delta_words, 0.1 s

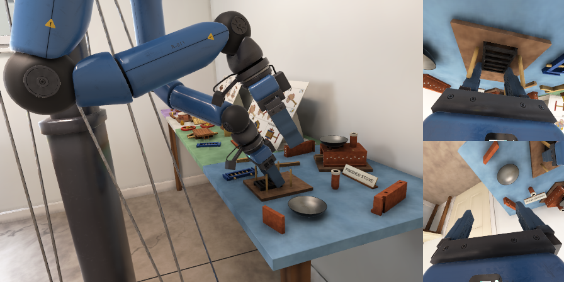R 143 150 544, 46 89 -4, 7 0 100, 94. L 156 346 765, 47 87 13, -28 0 96, 50. Base. Camera 376, -2 27 96, 100 9 0

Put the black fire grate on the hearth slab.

R right 0 L right 0 open 10 B500500500
